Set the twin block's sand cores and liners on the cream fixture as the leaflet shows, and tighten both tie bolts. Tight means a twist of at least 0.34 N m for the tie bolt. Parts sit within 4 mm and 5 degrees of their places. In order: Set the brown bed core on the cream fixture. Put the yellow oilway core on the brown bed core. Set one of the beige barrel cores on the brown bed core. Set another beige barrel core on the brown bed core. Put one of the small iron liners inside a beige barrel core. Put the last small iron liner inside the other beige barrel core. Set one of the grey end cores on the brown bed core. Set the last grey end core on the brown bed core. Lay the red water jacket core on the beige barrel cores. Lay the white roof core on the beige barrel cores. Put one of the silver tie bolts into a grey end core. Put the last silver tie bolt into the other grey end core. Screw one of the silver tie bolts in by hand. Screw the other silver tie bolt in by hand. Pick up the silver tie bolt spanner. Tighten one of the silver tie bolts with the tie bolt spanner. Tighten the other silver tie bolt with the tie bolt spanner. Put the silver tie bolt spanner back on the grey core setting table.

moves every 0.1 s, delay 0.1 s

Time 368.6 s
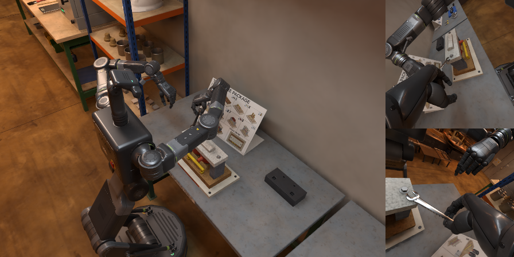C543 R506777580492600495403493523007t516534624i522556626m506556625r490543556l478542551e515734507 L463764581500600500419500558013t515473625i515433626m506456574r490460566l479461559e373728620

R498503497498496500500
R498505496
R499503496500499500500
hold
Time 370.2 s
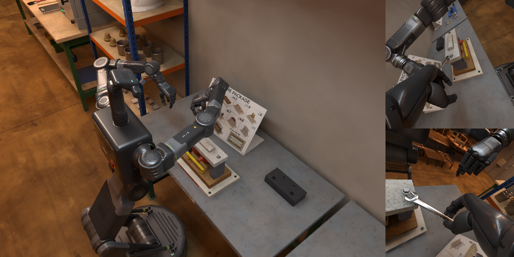C543 R504778579492599490402494521007t516534624i524556626m506556625r490543556l478542551e513734509 L463764581500600500419500559013t515473625i515433626m506456574r490460566l479461559e373728620

R499499496t500525491i497487495m499491496
R499500495
R497498494
R497498494t502524490m500489494
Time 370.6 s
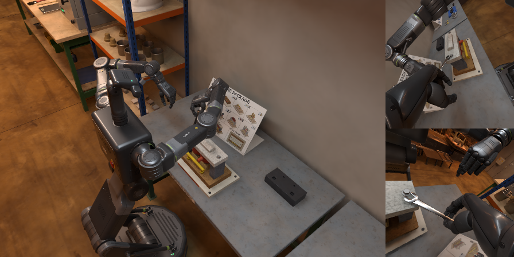C543 R504778578492599490403494523007t514534625i523556626m506557626r490543556l478542551e515734507 L463764581500600500419500558013t515473625i515433626m506456574r490460566l479461559e373728620

R497499493
R500499498
Rt506524491m498490496
R500498499
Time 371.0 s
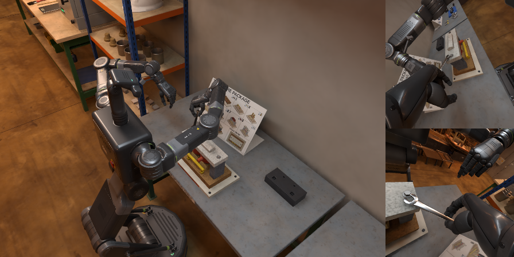C543 R504778578492599490403494523007t512534624i523556626m508557626r490543556l478542551e516734505 L463764582500600500419500558013t515473625i515433626m506456574r490460566l479461559e373728620

hold
Rt507524491m498488494
hold
R500499499
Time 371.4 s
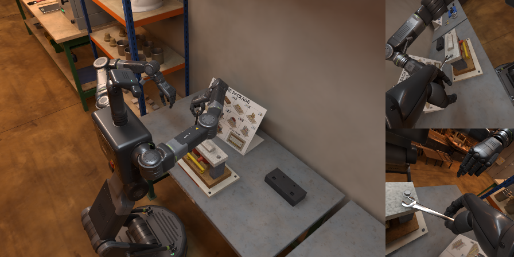C543 R504778578492599490403494523007t512534624i523556626m507557626r490543556l478542551e516734506 L463764581500600500419500558013t515473625i515433626m506456574r490460566l479461559e373728620

R502498502501498499500
R504498504501497500500
R505497505501496500500
R504498504501496500500
